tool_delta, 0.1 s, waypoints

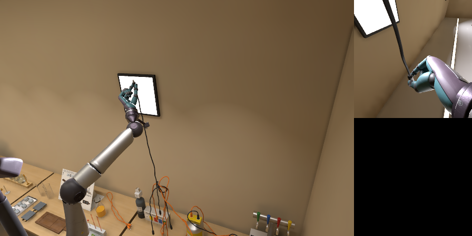R -244 328 1072, 36 -77 52, -81 1 58, 2, tips 14 36 124, 16 60 126, 7 45 63, -10 44 55, -22 42 50. Base. Camera 2353, -3 44 90, 100 8 0

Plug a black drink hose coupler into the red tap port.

R492499508500500500498t505531485i506469485m500500500
